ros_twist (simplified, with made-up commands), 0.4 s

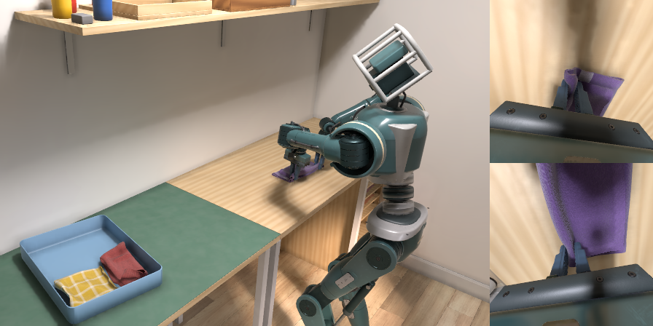R 420 -329 803, 8 0 -100, 99 -10 8, 14. L 446 -146 805, 7 -1 -100, 99 -10 7, 14. Base. Camera -450 1557 1723, 51 -75 -41, -81 -59 6

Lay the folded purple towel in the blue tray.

right_twist: {linear: {x: 0.025, y: -0.002, z: 0.164}, angular: {x: 0.02, y: 0.14, z: 0.00}}
right_gripper: {position: 0.005}
left_twist: {linear: {x: 0.024, y: -0.003, z: 0.163}, angular: {x: 0.02, y: 0.15, z: 0.00}}
left_gripper: {position: 0.005}
cmd_vel: {linear: {x: 0.000, y: 0.000}, angular: {z: 0.000}}
